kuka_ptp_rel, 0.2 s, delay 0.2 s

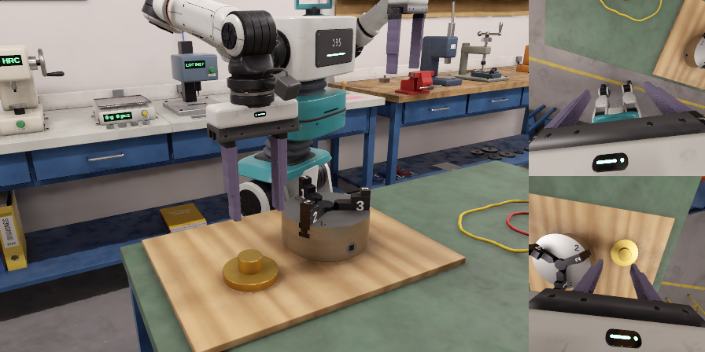R joints -11 111 -7 76 -64 79 9, 371 -624 125, 0 1 -100, -42 -91 -1, 64. L joints 128 2 -94 81 -52 94 -101, 368 -58 293, 0 0 -100, 0 -100 0, 128. Torso joints 384. Base. Camera 773 -1094 394, -60 73 -33, 78 63 -3

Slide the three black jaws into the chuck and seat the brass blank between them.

R: PTP_REL {A1 -2.73, A2 -0.68, A3 0.99, A4 -0.58, A5 0.03, A6 -1.70, A7 -0.45}
